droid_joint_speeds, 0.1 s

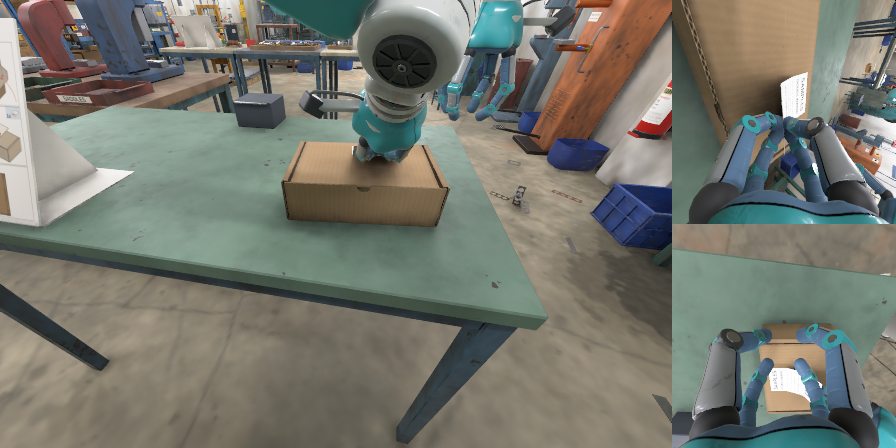R joints 78 36 -65 63 82 -92 -90, 580 -203 155, 0 -1 -100, -65 76 0, 39, tips 0 -26 123, 27 0 123, 0 26 123, -26 0 123. L joints 93 10 -98 84 44 -71 -28, 523 -66 118, 71 -5 -70, 55 66 51, 0, tips 0 6 123, 8 0 121, 0 -7 122, -7 0 122. Torso joints 485. Base. Head 0 40. Camera 162 0 268, 77 0 -64, 0 -100 0

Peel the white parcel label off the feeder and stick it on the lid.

[0.02, -0.09, -0.01, -0.06, -0.02, 0.01, 0.03, 0.69, 0.000, 0.000, 0.000, 0.000, 0.000, 0.000, 0.000, 0.000, 0.000, 0.000, 0.000, 0.000, -0.06, -0.01, -0.04, 0.00, -0.07, 0.01, 0.05, 1.00, 0.000, 0.000, 0.000, 0.000, 0.000, 0.000, 0.000, 0.000, 0.000, 0.000, 0.000, 0.000, 0.000, 0.000, 0.000, 0.00, 0.00, 0.00]
